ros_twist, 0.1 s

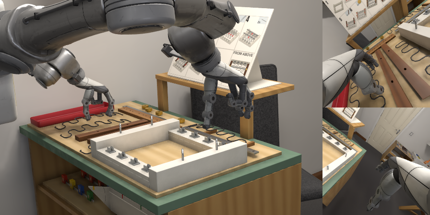R 504 -395 236, 0 0 -100, 100 -1 0, 104, tips 9 -10 133, 26 112 135, 7 113 135, -11 43 72. L 571 331 80, 1 0 -100, -100 1 -1, 64, tips 12 -11 134, 25 -90 136, 7 -91 135, -11 -44 72. Base. Camera -300 -1278 592, 56 79 -26, 81 -59 -5

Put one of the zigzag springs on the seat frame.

right_twist: {linear: {x: 0.000, y: 0.004, z: 0.001}, angular: {x: 0.00, y: 0.00, z: 0.00}}
right_gripper: {position: 0.104}
right_thumb: {thumb_x: 0.000, thumb_y: 0.000, thumb_z: 0.000}
right_index: {index_x: 0.000, index_y: 0.000, index_z: 0.000}
right_middle: {middle_x: 0.000, middle_y: 0.000, middle_z: 0.000}
right_ring: {ring_x: 0.000, ring_y: 0.000, ring_z: 0.000}
left_twist: {linear: {x: 0.029, y: 0.127, z: -0.040}, angular: {x: 0.00, y: 0.00, z: 0.00}}
left_gripper: {position: 0.064}
left_thumb: {thumb_x: 0.000, thumb_y: 0.000, thumb_z: 0.000}
left_index: {index_x: 0.000, index_y: 0.000, index_z: 0.000}
left_middle: {middle_x: 0.000, middle_y: 0.000, middle_z: 0.000}
left_ring: {ring_x: 0.000, ring_y: 0.000, ring_z: 0.000}
cmd_vel: {linear: {x: 0.000, y: 0.000}, angular: {z: 0.00}}
